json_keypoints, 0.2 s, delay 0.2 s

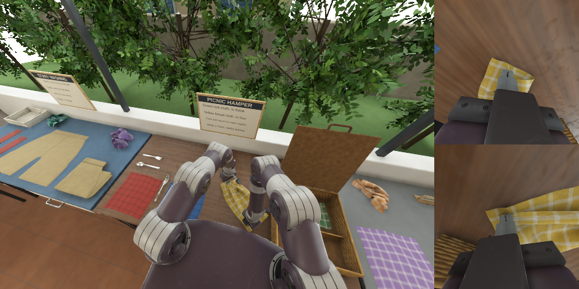R 281 -97 26, 1 -1 -100, 71 70 0, 3. L 497 78 39, 0 0 -100, 71 -70 0, 2. Base. Head 15 48. Camera 20 21 955, 64 17 -75, 26 -97 0
{"right": {"points": [280.0, -96.0, 146.0, 273.1, -104.8, 26.0, 289.1, -88.8, 26.0]}, "left": {"points": [496.7, 77.1, 158.9, 505.2, 69.8, 38.9, 489.2, 85.6, 39.0]}, "base": [0.0, 0.0, 0.000], "head": [0.262, 0.839]}

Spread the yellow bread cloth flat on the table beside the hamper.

{"right": {"points": [286.1, -101.7, 172.3, 277.8, -111.3, 52.3, 296.4, -93.7, 52.4]}, "left": {"points": [502.2, 72.8, 175.8, 509.5, 66.1, 55.8, 495.6, 80.5, 55.8]}}
